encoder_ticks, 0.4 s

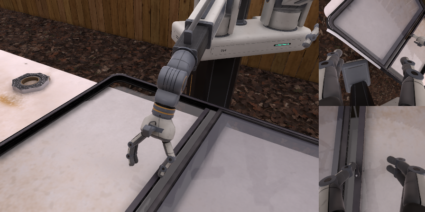R joints 38 80 120 -6 -52 96, 548 -581 56, 31 -35 -88, -67 -74 6, 68, tips 0 -44 146, 12 42 147, -12 42 147. L joints -19 114 25 14 -92 105, 500 -50 327, 26 -34 -90, -18 -94 30, 126, tips 0 75 145, 12 -74 147, -12 -74 147. Torso joints 657. Camera 992 -687 588, -78 24 -58, 27 96 3
2477,2957,120,1979,1452,3138,68,0,-44,146,12,42,147,-12,42,147,1828,3344,25,2204,1004,3238,126,0,75,145,12,-74,147,-12,-74,147,657

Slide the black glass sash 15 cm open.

2501,2956,116,1992,1456,3109,68,0,-43,146,12,42,147,-12,42,147,1827,3344,25,2203,1004,3239,126,0,75,145,12,-74,147,-12,-74,147,657
